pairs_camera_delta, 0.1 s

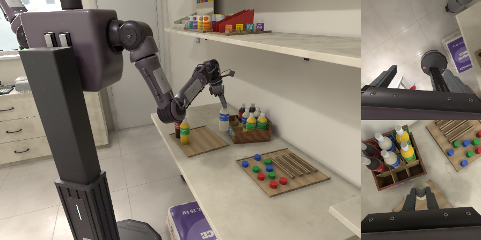R 229 -79 1163, 39 86 33, -18 42 -89, 21. L -562 -419 1276, 4 91 42, 96 8 -26, 110. Base. Camera 647, -4 -91 -42

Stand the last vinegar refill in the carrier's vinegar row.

R: position x=+38 y=-19 z=+26 rotation rx=-0.2 ry=-2.0 rz=-1.6 grip=-21 | L: position x=+0 y=+0 z=+0 | base forward=+0 left=+0 turn_left=+0.0
